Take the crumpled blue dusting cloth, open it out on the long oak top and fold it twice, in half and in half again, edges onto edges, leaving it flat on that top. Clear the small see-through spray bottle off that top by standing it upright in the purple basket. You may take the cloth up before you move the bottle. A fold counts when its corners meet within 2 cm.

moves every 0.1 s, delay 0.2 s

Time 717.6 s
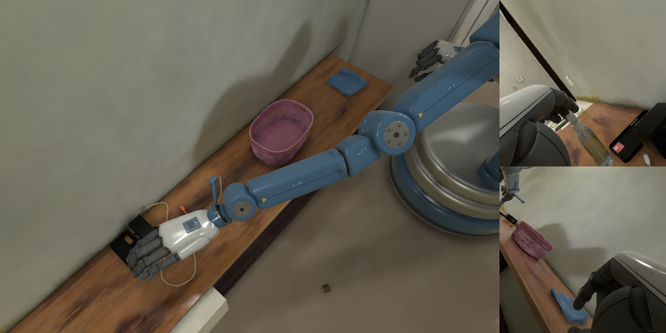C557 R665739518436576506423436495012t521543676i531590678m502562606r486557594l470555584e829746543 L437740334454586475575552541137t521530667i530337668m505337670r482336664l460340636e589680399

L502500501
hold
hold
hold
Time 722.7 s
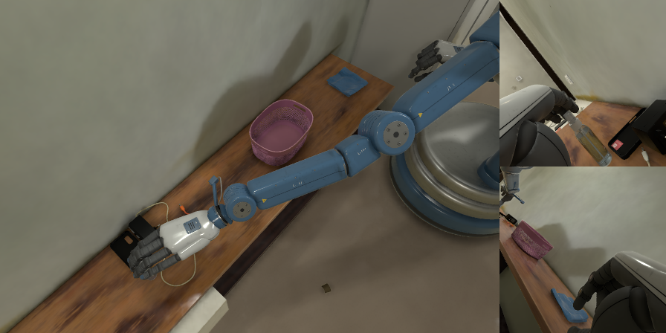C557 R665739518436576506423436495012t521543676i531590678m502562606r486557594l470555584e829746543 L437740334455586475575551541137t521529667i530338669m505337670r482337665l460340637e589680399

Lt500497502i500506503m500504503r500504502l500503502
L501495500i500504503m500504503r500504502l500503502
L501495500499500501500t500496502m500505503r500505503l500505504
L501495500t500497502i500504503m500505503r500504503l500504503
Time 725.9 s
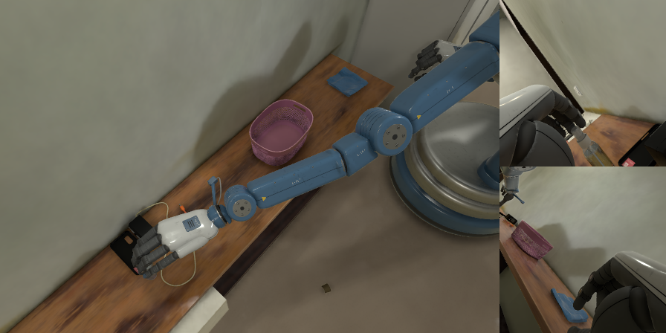C557 R665739518436576506423436495012t521543676i531590678m502562606r486557594l470555584e829746543 L434734332447580471570561538102t522496677i530373678m506373678r482372672l460370654e589682401

Lt499500500i500501500m500501500
Lt500501500i500499500m500499500
hold
hold
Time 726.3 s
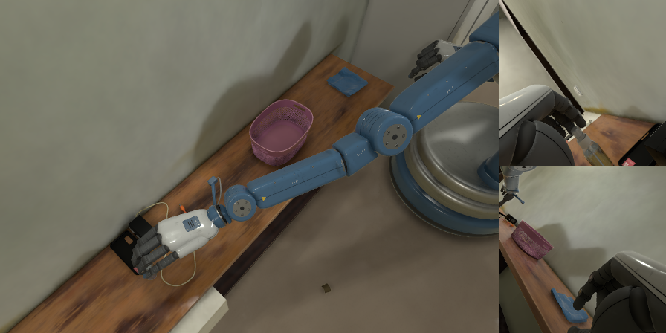C557 R665739518436576506423436495012t521543676i531590678m502562606r486557594l470555584e829746543 L434734332447580471570561538100t521495677i529374678m506374678r482372672l460370654e589682401

hold
hold
hold
hold
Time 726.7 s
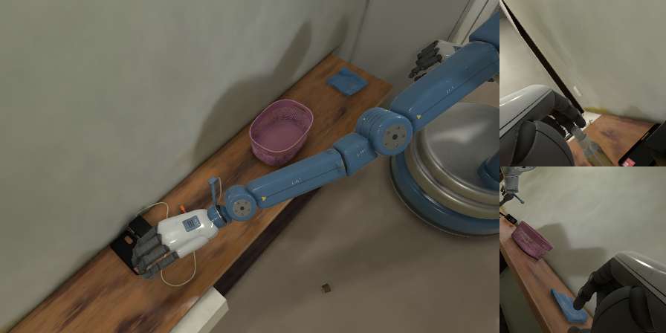C557 R665739518436576506423436495012t521543676i531590678m502562606r486557594l470555584e829746543 L434734332447580471570561538101t521495677i530373678m506373678r482372672l460370654e589682401

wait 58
Lt500502500r500501500l501502501
Lt500498500i500502500m500502500r500503500
L502497500t500499500i500501500m500501500r500505500l500504501
Lt500495500i500503500m500502500l500503501
Lt500500499m500502500r500502500
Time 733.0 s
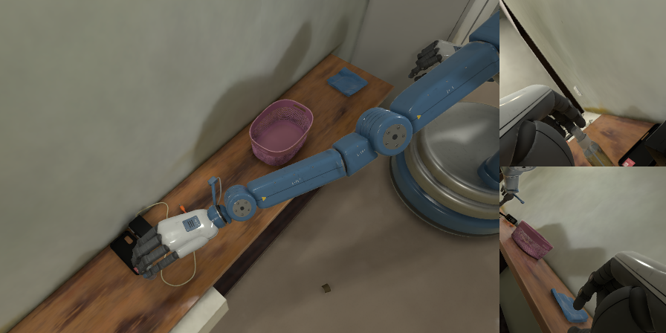C557 R665739518436576506423436495012t521543676i531590678m502562606r486557594l470555584e829746543 L434734332447580471570561538099t521494677i529374678m506374678r482375672l461374655e589682401

L502498500t500497500i500505500m500505500r500503500l499500499
Lt500496500i500505500m500505500r500505500l500500499
L502498500499500501500t500495500i500505500m500505500r500505500
Lt500496500i500505500m500505500r500505500l499498498
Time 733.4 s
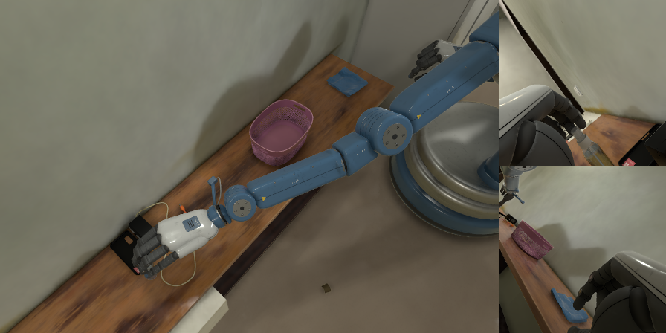C557 R665739518436576506423436495012t521543676i531590678m502562606r486557594l470555584e829746543 L434734332447579471570561538091t521491677i529379678m506378678r482379672l462380657e588681401

L503499500t500496500i500505500m500505500r500504500l499500498
Lt500496500i500505500m500505500r500504500l499492498
L502498500500500501500t500496500i500504500m500505500r500504500
L501496500t500496500i500505500m500505500r500504500
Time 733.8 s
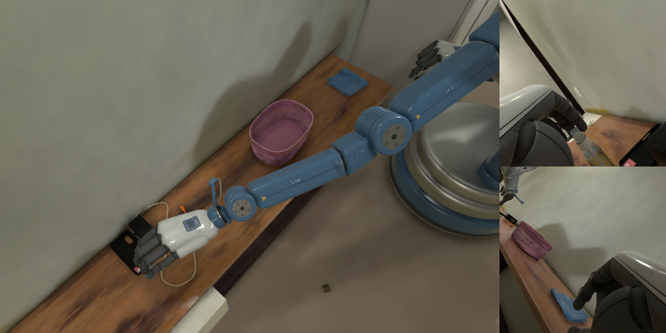C557 R665739518436576506423436495012t521543676i531590678m502562606r486557594l470555584e829746543 L434735332446579470569561538082t522486677i529384678m506383678r482384672l461380656e588682401

L502496500499500501500t500495500m500505500r500504500
L502496500i500505500m500505500r500504500
L502497500t500496500m500504500r500504500
L502495500500500501500t500496500
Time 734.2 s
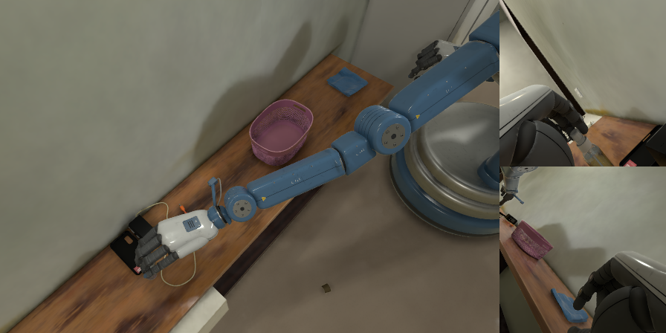C557 R665739518436576506423436495012t521543676i531590678m502562606r486557594l470555584e829746543 L434734332445578470569563537071t522481677i529390678m506389678r482389673l461374655e588682402

Lt500496500
L503498500t500496500
Lt500498500i500502500m500501500
Lt499500500i501501500l500499500
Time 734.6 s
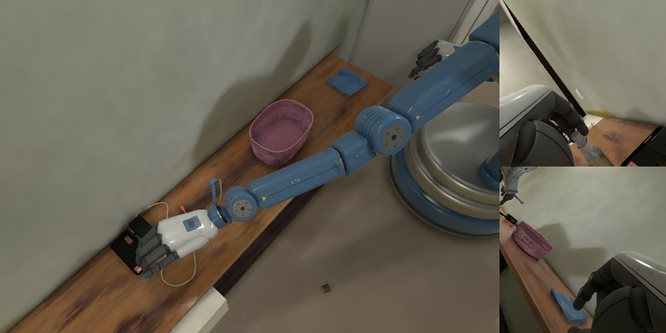C557 R665739518436576506423436495012t521543676i531590678m502562606r486557594l470555584e829746543 L434734332445578470568563537063t522476677i529392678m506392678r482392673l461374655e588683402

Lt500499500l500502500
Ll500516500
Lt500499500l499514500
hold
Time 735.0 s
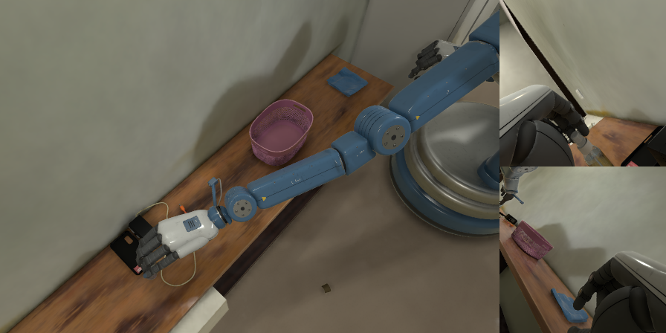C557 R665739518436576506423436495012t521543676i531590678m502562606r486557594l470555584e829746543 L434734332445578470568563537061t521475677i530393678m506393678r482392673l461379656e588683402

Ll500502499
hold
hold
hold
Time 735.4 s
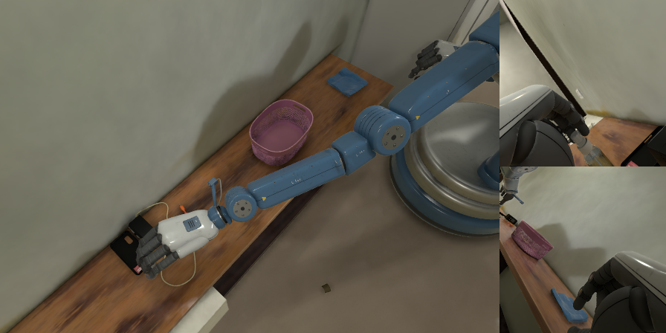C557 R665739518436576506423436495012t521543676i531590678m502562606r486557594l470555584e829746543 L434734332445578470568563537060t521474677i530393678m506393678r482392673l461389655e588683402

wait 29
L502496500r500503500l500502500
L502495500500499501500t500496500i499502500m500501500r500505500l500505500
L502494500t500499500r500501500l500502500
L502496500t500496500i500505500m500505500r500502500l500504500
L502495500t500495500i500505500m500505500r500504500l500504500
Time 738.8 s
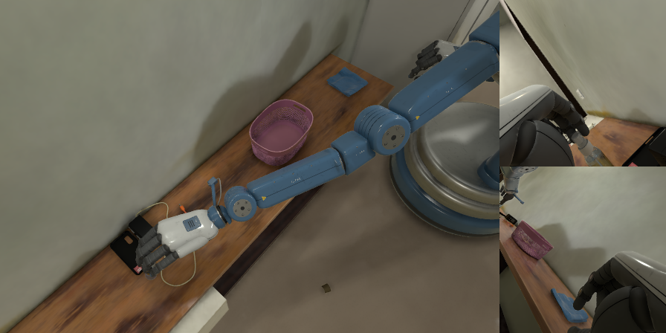C557 R665739518436576506423436495012t521543676i531590678m502562606r486557594l470555584e829746543 L434733332445577469567563538057t522472677i529395678m506394678r482395673l461393655e588683403

L502495500i500505500m500505500l500506500
L502495500t500495500i500505500m500505500r500505500
L501495500t500496500i500505500m500505500r500505500l500504500
L501495500501500499500t500495500i500505500m500505500r500505500l500503500
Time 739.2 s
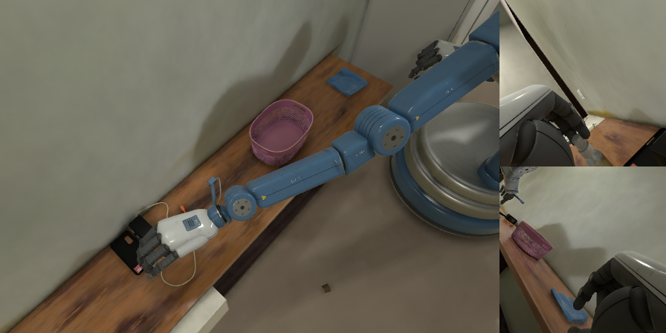C557 R665739518436576506423436495012t521543676i531590678m502562606r486557594l470555584e829746543 L433732331444577469567564538045t522467677i530402678m506401678r482400673l461399655e588683402

L502496500t500495500i500505500m500505500r500505500l500504500
L503495500t500495500i500504500m500504500r500504500l500504500
L502496500t500498500i500501500m499500500r500504500l500505500
L502495500t500494498i500503499m500502499r500504500
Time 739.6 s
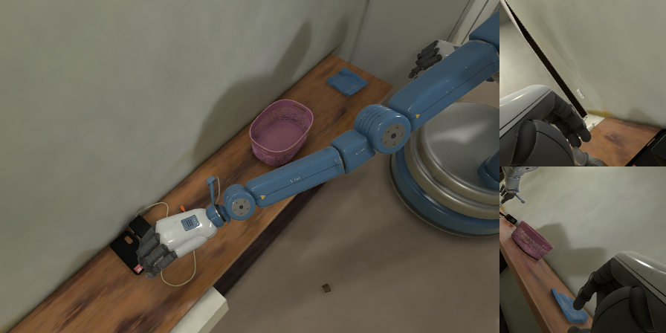C557 R665739518436576506423436495012t521543676i531590678m502562606r486557594l470555584e829746543 L433732331445578470568562538034t522462677i530407678m506406678r482406673l461403655e588681402

L502495500t499497500i500503500m500503500r500502500
L502496500t499496500i500504500m500505500r500504500l500504500
L502496500i500503501
Lt500499500i500501500m499500500
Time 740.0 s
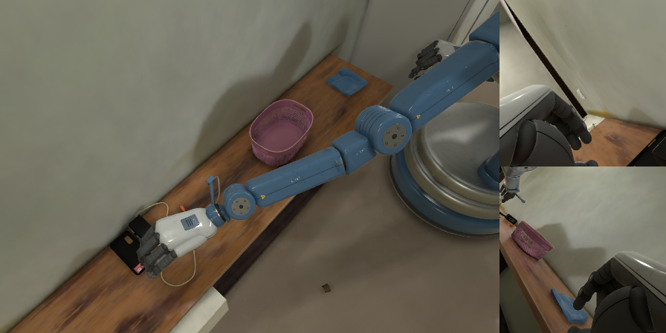C557 R665739518436576506423436495012t521543676i531590678m502562606r486557594l470555584e829746543 L433731331445578470568562538027t521458677i530410678m506409678r482410673l461407655e588681401

Lt501496499i500503499m500501500
L502497500t500499500i500501500
Lt500496500i500504500m501505500r500503500l500503500
Lm500505500r500505500l500504500
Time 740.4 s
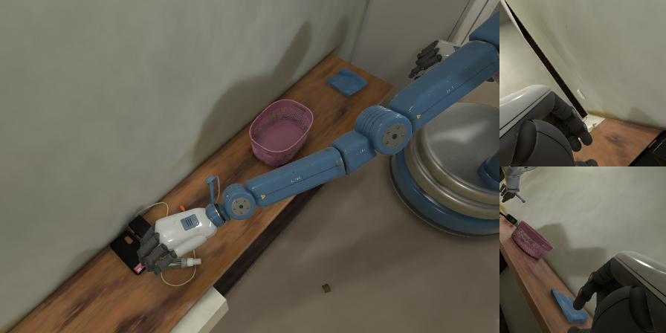C557 R665739518436576506423436495012t521543676i531590678m502562606r486557594l470555584e829746543 L433731331445578470568562538022t521455676i530413678m506411678r482412673l461410655e588681401

Lt500496500i500505500m500505500l500504500
Lt500496500i500505500m500505500r500505500l501504500
Lt500496500i500505500m500505500r500505500l501504500
Lt500496500i500505500m500505500r500505500l500504500
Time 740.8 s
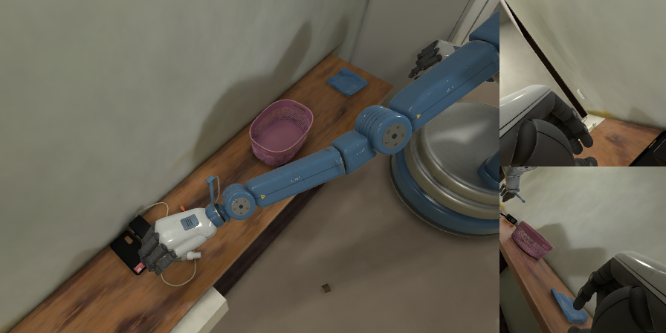C557 R665739518436576506423436495012t521543676i531590678m502562606r486557594l470555584e829746543 L433730331445578470568562538012t522451676i530418678m506417678r482417673l461414655e588681401

Lt500496500i500505500m500505500r500505500l500504500
Lt500496500i500505500m500505500r500505500l500504500
Lt500496500i500505500m500505500l500504500
Lt500496500i500503500l500504500
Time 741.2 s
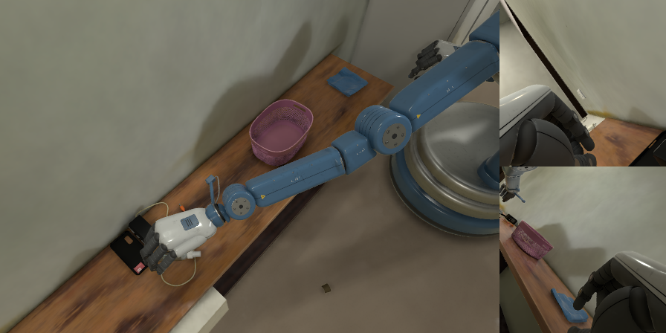C557 R665739518436576506423436495012t521543676i531590678m502562606r486557594l470555584e829746543 L433730331445578470568562538001t522446676i530424678m506423678r482424673l461419655e588681401

Lt500496500
Lt500498499i500502499
Lt500494498i500504498m500502499
Lt500496499i500503499
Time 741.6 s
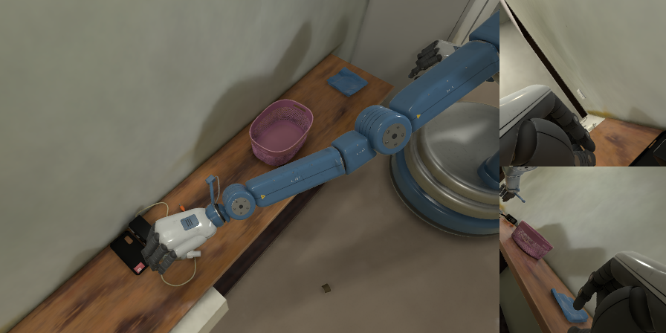C557 R665739518436576506423436495012t521543676i531590678m502562606r486557594l470555584e829746543 L433730331445578470568562538000t522443677i530426678m506427678r482426673l461423655e588681401

Lt500497499m500501499
hold
hold
hold
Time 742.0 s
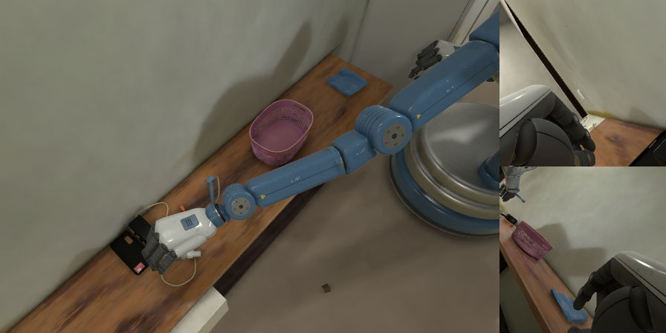C557 R665739518436576506423436495012t521543676i531590678m502562606r486557594l470555584e829746543 L433730331445578470568562538000t521443676i530426678m506428678r482426673l461423655e588681401

Lm500500501
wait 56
Lt500504501i500493502m500503497r500501500
Lt499523505i499477505m502513481r502511490l503504498
Lt498550504i496444503m503518454r504525463l511519482
Lt501558500i494443498m504509442r504520437l513526455
Lt502542497i493452493m501498454r501501440l505518444
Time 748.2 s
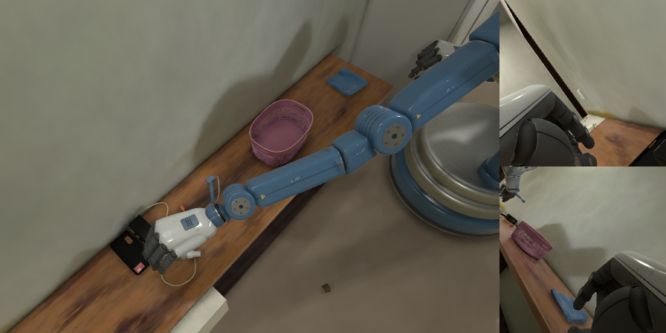C557 R665739518436576506423436495012t521543676i531590678m502562606r486557594l470555584e829746543 L433730331445578470568562538023t520465681i529400684m508443655r485440659l466430650e588681401

Lt501529494m499493475r500495464l499501454
Li497485495r499496488l498494476
Li499495498m500497495r500500497l499496490
Lr500498495l501499495
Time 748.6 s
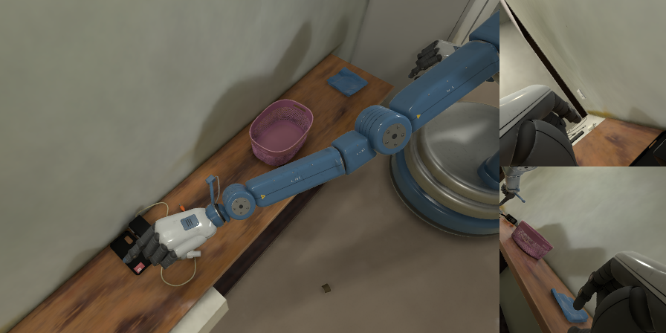C557 R665739518436576506423436495012t521543676i531590678m502562606r486557594l470555584e829746543 L433730331445578470568563538095t522513676i522354677m509440608r486445599l469445589e588681401

Lm500499499
Lr500500498
Lr500500499
hold
